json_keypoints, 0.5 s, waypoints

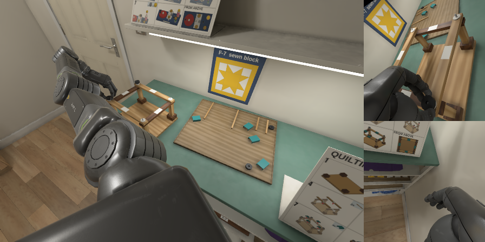R 277 -376 204, -25 4 -97, 95 -16 -26, 96, tips 15 -12 123, 21 106 124, 4 106 125, -13 107 122, -28 104 102. L -18 785 169, 1 -1 -100, -93 36 -1, 18, tips 16 -30 124, 24 -64 126, 7 -62 124, -10 -43 56, -22 -42 51. Base. Head 62 46. Camera 27 72 619, 33 61 -72, 88 -47 0
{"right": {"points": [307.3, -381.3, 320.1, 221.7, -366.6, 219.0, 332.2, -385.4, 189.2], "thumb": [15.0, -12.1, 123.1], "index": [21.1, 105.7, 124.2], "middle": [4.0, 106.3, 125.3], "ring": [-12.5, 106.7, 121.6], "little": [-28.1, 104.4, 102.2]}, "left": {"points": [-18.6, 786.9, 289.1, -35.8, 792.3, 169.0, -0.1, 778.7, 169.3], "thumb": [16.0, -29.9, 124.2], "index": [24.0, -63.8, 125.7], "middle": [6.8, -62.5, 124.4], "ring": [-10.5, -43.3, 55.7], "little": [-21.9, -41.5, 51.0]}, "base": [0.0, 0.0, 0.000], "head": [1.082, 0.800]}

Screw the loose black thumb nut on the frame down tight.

{"right": {"points": [306.9, -380.9, 320.3, 221.3, -366.2, 219.2, 331.8, -385.1, 189.4]}, "left": {"points": [-18.7, 785.4, 288.2, -38.3, 786.1, 168.1, 1.8, 783.5, 168.3], "thumb": [16.0, -28.9, 124.2], "index": [24.3, -65.4, 125.9], "middle": [6.9, -64.0, 124.9], "ring": [-10.2, -42.9, 55.6], "little": [-21.5, -41.5, 51.0]}, "base": [0.0, 0.1, 0.000]}
